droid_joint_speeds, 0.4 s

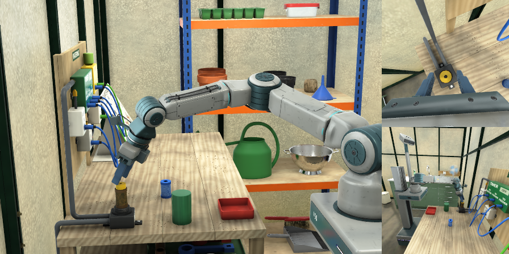R joints 61 74 82 86 -95 65 -131, 700 -240 151, 43 -17 -89, -35 -94 1, 50. Torso joints 552. Base. Camera 578 1207 650, -6 -97 -24, -100 6 -2

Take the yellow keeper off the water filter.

[-0.01, 0.02, -0.05, 0.01, -0.03, -0.04, 0.03, 0.54, 0.000, 0.000, 0.000, 0.000]
